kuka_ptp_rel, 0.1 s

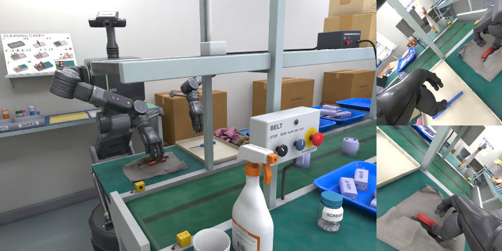R joints 95 15 -116 97 45 -62 98, 516 -3 35, 0 0 -100, 100 7 0, 25, tips 15 27 124, 24 67 125, 6 67 125, -10 40 67, -21 39 60. L joints 95 66 -106 124 46 -55 64, 460 242 103, 2 -1 -100, -99 17 -2, 31, tips 15 -24 124, 24 -70 125, 6 -70 125, -10 -40 66, -21 -39 60. Torso joints 247. Base. Camera 1483 -398 461, -83 48 -27, 51 86 -5

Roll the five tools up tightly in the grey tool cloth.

R: PTP_REL {A1 -0.27, A2 -0.14, A3 -0.05, A4 -0.31, A5 -0.19, A6 0.12, A7 0.02}
R: GRIP(24.8)
L: PTP_REL {A1 -0.23, A2 0.69, A3 0.04, A4 -0.35, A5 0.11, A6 0.33, A7 -0.07}
L: GRIP(31.4)
